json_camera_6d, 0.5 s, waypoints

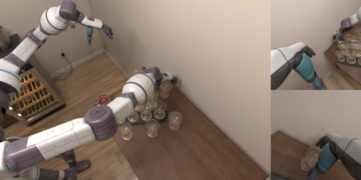R 210 -30 1253, 11 57 81, 87 -44 19, 110, tips 21 -7 153, 30 124 154, 5 123 155. L -227 -327 1144, 11 57 81, -95 30 -8, 119, tips 21 13 152, 30 -130 154, 6 -130 154. Camera 1123, -11 -57 -81
{"right": {"position": [0.210, -0.030, 1.253], "rotation": [-0.473, -0.688, 0.550, 0.874, -0.445, 0.195], "gripper": 0.110, "thumb": [0.021, -0.007, 0.153], "index": [0.030, 0.124, 0.154], "middle": [0.005, 0.123, 0.155]}, "left": {"position": [-0.227, -0.327, 1.144], "rotation": [0.288, 0.765, -0.576, -0.952, 0.295, -0.084], "gripper": 0.119, "thumb": [0.021, 0.013, 0.152], "index": [0.030, -0.130, 0.154], "middle": [0.006, -0.130, 0.154]}}

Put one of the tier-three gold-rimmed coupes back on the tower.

{"right": {"position": [0.210, -0.029, 1.254], "rotation": [-0.473, -0.689, 0.550, 0.874, -0.445, 0.194], "gripper": 0.100, "thumb": [0.021, 0.000, 0.153], "index": [0.030, 0.118, 0.154], "middle": [0.005, 0.118, 0.155]}, "left": {"position": [-0.227, -0.327, 1.143], "rotation": [0.288, 0.765, -0.576, -0.952, 0.295, -0.084], "gripper": 0.119, "thumb": [0.021, 0.013, 0.152], "index": [0.030, -0.130, 0.154], "middle": [0.006, -0.130, 0.154]}}
